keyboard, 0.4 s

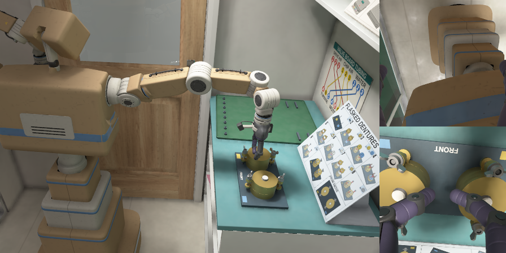R 279 760 928, 0 100 -1, -2 1 100, 16, tips 0 -17 146, 0 16 146. L -607 724 1277, 0 100 0, 100 0 -7, 126, tips 0 75 146, 0 -74 147. Base. Camera 895, 2 57 82, 100 -4 0

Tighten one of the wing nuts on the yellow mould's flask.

R> d8 w25 q17
